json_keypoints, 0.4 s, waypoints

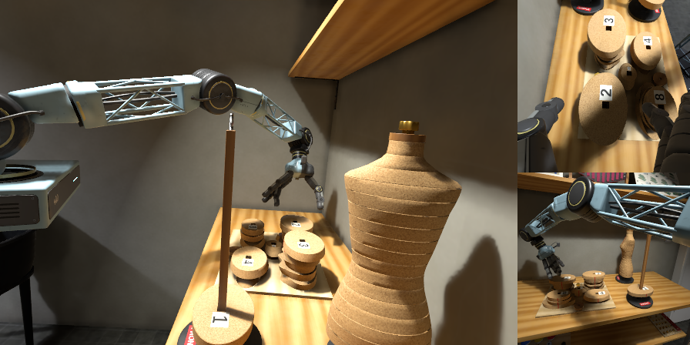R 881 117 167, -25 -51 -83, -90 44 1, 138, tips 0 -82 175, 30 125 157, 0 79 178, -30 125 157. Camera 329 -734 449, 40 90 -17, 92 -40 7
{"arm": {"points": [910.5, 177.9, 266.1, 951.8, 82.7, 166.6, 809.3, 151.7, 167.4], "thumb": [0.0, -82.1, 175.4], "index": [30.3, 124.8, 156.8], "middle": [0.0, 79.5, 177.8], "ring": [-30.3, 124.9, 156.8]}}

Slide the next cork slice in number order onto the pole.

{"arm": {"points": [908.2, 178.6, 224.2, 950.0, 83.4, 124.8, 807.2, 152.1, 125.2], "thumb": [0.0, -82.2, 175.3], "index": [30.3, 124.4, 156.9], "middle": [0.0, 79.8, 177.8], "ring": [-30.3, 124.1, 157.3]}}
